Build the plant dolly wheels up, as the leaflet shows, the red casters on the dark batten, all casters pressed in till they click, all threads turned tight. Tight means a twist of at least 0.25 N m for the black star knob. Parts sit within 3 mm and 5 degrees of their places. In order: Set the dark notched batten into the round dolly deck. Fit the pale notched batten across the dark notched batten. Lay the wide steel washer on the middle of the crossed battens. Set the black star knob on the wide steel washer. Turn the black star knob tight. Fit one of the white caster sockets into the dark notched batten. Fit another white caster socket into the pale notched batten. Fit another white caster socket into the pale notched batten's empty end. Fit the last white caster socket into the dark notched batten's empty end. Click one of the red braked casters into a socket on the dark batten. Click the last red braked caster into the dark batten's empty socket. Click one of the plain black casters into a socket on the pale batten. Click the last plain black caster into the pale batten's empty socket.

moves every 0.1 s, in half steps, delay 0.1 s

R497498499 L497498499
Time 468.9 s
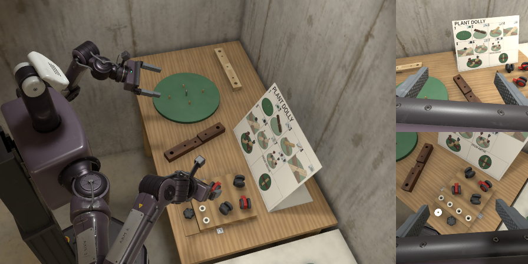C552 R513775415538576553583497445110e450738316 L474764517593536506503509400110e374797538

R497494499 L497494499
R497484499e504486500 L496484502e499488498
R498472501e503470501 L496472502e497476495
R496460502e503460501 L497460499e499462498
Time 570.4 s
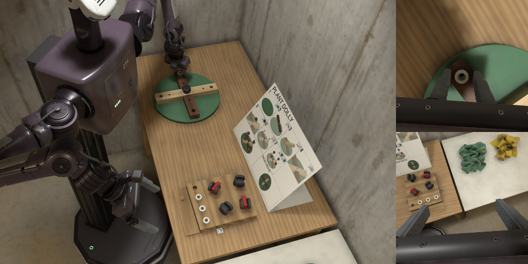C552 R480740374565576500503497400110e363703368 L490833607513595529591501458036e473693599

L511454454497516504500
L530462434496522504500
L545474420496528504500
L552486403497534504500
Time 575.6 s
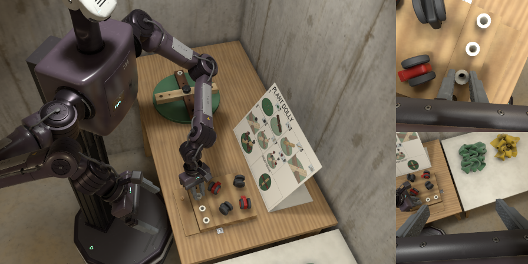C552 R480740373565576500503497400110e362703368 L512835438517595473416500446022e513758531

L503446543502486504500
L504458572502480504500
L507472599500472504500
L508484619500466504500
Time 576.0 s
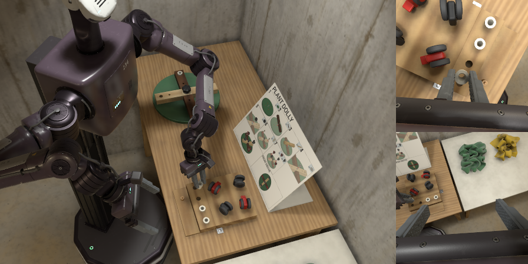C552 R480740373565576500503497400110e362703368 L513824446518595475422499438022e514755537

L509494627500462504500
L509498627500460504500
L508502625499458503500
L510502624499456503500
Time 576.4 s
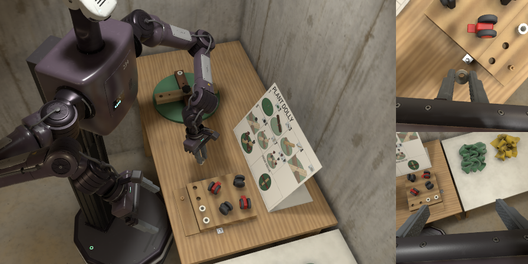C552 R480740374565576500503497400110e362703368 L515822473521596481442496418022e510750561

L509502627501454502500
L510502629501452502500
L510502629501452502500
L509502627503452501500
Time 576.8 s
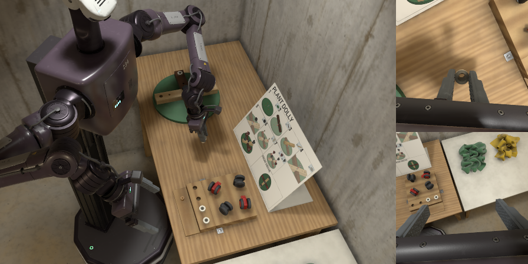C552 R480740374565576500503497400110e362703368 L518822500525596489474495403022e499737582

L509502627503452501500
L508502630504454500500
L508502628504454500500
L508502628504454500500
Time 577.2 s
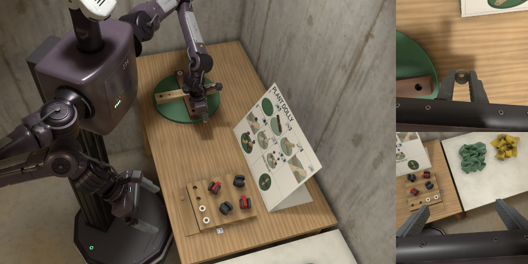C552 R480740374565576500503497400110e362703368 L520823529526596500510497401022e488719595

L508502628504456500500
L508502628505458497500
L508504625504462496500
L508506619504468496500e475460503
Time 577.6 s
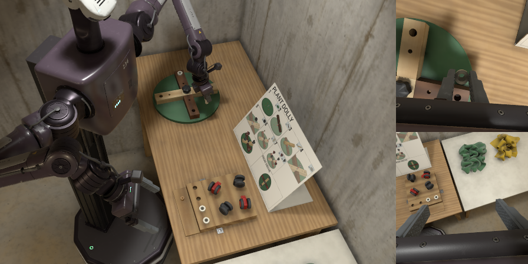C552 R480740374565576500503497400110e362703368 L522823557525596512543500410022e481704598

L509510603502474495500e481476503
L508514583500480496500
L505516555501490497500
L503518530502496499500
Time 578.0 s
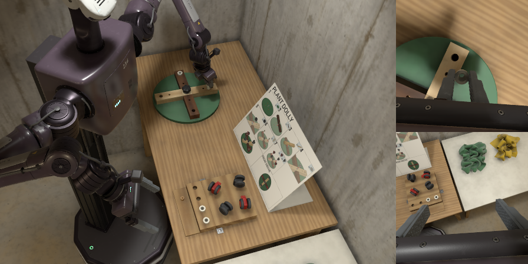C552 R480740374565576500503497400110e362703368 L525826579525595519561500421022e477697599

L502510513
L501502502
hold
hold
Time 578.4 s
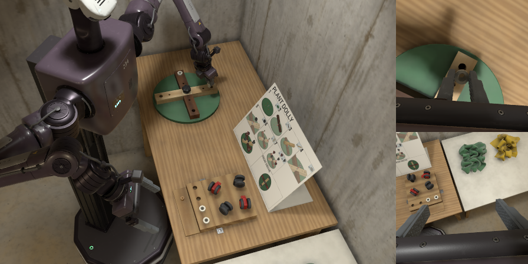C552 R480740374565576500503497400110e363703368 L526828584525595520562500422022e478698599

L497498499
hold
hold
L497498499
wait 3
L501500502
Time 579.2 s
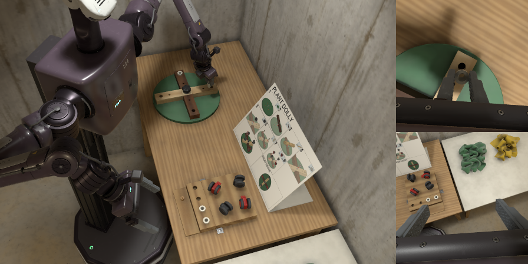C552 R480740374565576500503497400110e362703368 L525828583525595520562500422022e478698599

L505502506
L508502507
L507502505
L507502505
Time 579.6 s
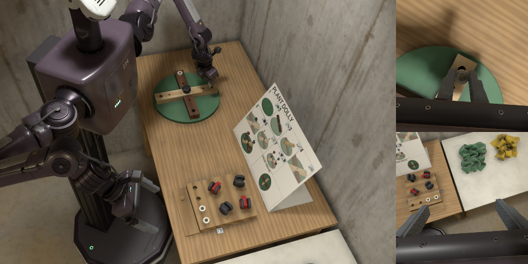C552 R480740374565576500503497400110e362703368 L527829585525595520562500422022e478699599

L505504506
L502508504
L497510499
L497510499
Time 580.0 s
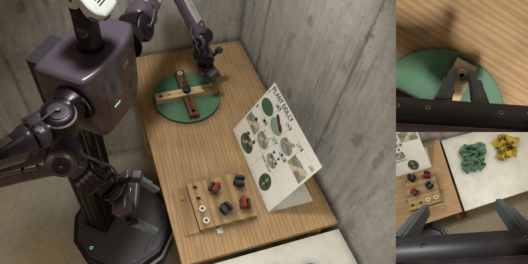C552 R480740374565576500503497400110e362703368 L528830585525595520562500422022e479700599

L498510501
L497510499
L497510499
L497510499
